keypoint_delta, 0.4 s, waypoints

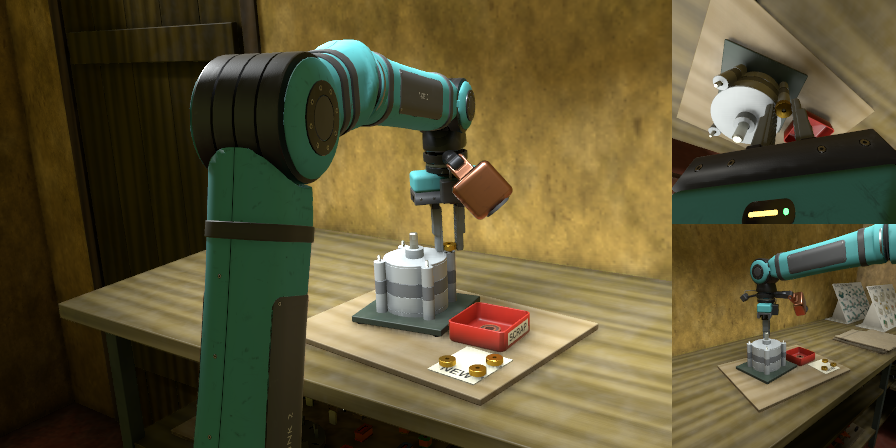R 157 385 1250, 1 100 0, 100 -1 7, 22. Camera 509, -2 26 96, 100 7 0

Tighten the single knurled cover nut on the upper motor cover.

R500499500521500509477501492
